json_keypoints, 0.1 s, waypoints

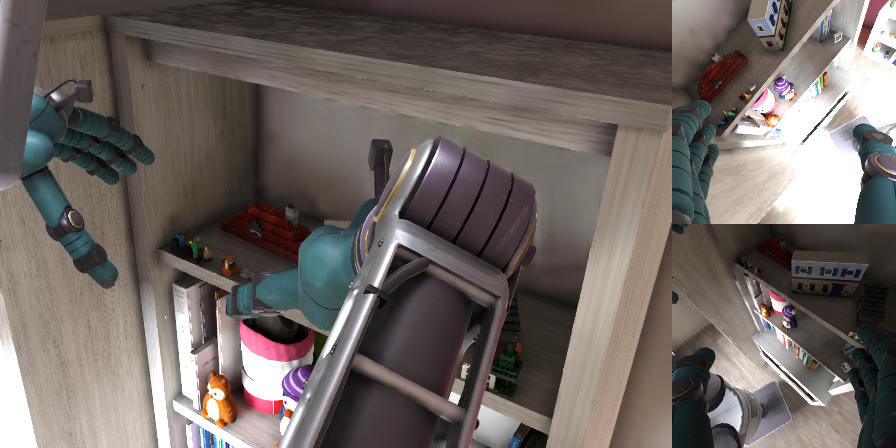R 416 -70 253, 30 69 -66, 89 -45 -6, 202, tips 0 -119 232, 37 116 235, 0 116 235, -37 116 235. L 283 343 241, 60 -2 -80, -44 -84 -31, 202, tips 0 120 232, 37 -117 234, 0 -117 234, -37 -117 234. Camera 51 -554 639, 53 74 -43, 82 -57 3
{"right": {"points": [379.8, -153.3, 332.2, 317.4, -20.4, 260.7, 514.8, -120.2, 246.3], "thumb": [0.0, -119.0, 232.1], "index": [36.8, 116.3, 234.7], "middle": [0.0, 116.3, 234.7], "ring": [-36.8, 116.3, 234.7]}, "left": {"points": [210.9, 345.3, 336.5, 234.3, 249.7, 206.1, 331.7, 436.6, 275.1], "thumb": [0.0, 119.6, 231.8], "index": [36.8, -116.9, 234.5], "middle": [0.0, -116.9, 234.5], "ring": [-36.8, -116.9, 234.5]}}

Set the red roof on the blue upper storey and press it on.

{"right": {"points": [379.9, -153.0, 331.6, 317.3, -20.2, 260.1, 514.8, -119.8, 245.7]}, "left": {"points": [223.0, 345.3, 332.4, 247.1, 249.3, 202.5, 344.1, 436.4, 271.3]}}
